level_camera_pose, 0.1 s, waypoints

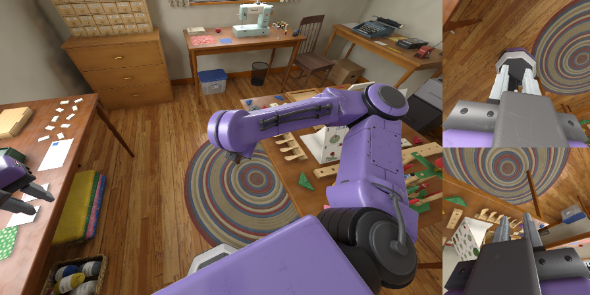R 65 409 308, 21 88 42, -90 0 44, 26. L -425 376 128, 0 100 0, 61 0 80, 27. Base. Camera 1427, 1 79 62, 100 -1 0
R516602327521588542410500544026 L394594282500600500561500580027 B500500500

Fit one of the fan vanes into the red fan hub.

L394594282501600500561500580027 B518499467
